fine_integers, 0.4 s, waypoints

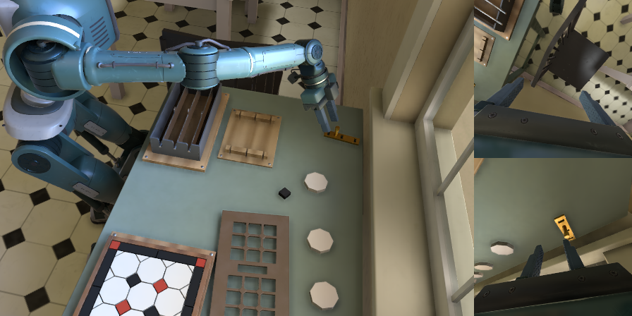R 709 -222 872, 37 -34 -86, 67 74 0, 40. L 515 195 1064, 0 0 -100, 0 100 0, 110. Base. Camera 318 -991 1658, 12 64 -76, 99 -13 4
70880,-22182,87192,9505,24611,-2531,3991,51453,19485,106357,-20,31411,7,11000,0,0,0

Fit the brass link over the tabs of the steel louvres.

74544,-20876,87523,8090,24537,-2251,3991,51455,19498,106351,-21,31412,3,11000,-8,0,0
